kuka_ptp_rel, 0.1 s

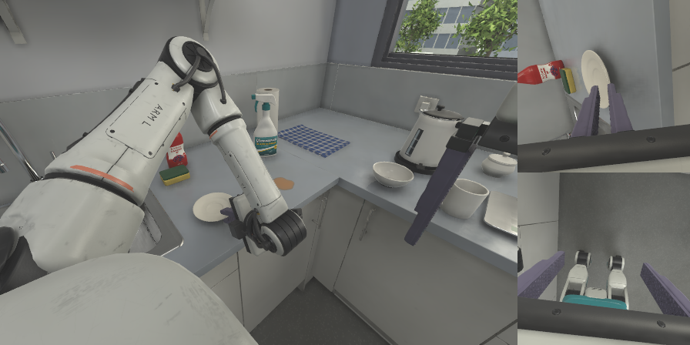R joints 127 11 -91 87 -54 97 -102, 373 7 271, 0 0 -100, 0 -100 0, 128. L joints -60 143 26 130 -109 99 -97, 335 446 43, 6 85 -53, -4 -53 -85, 14. Torso joints 351. Camera 128 68 460, 54 64 -55, 76 -65 0

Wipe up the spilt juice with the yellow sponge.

R: PTP_REL {A1 -0.03, A2 0.00, A3 -0.02, A4 -0.06, A5 -0.02, A6 0.01, A7 -0.06}
L: PTP_REL {A1 1.66, A2 -0.01, A3 0.55, A4 0.55, A5 1.35, A6 0.55, A7 -0.83}
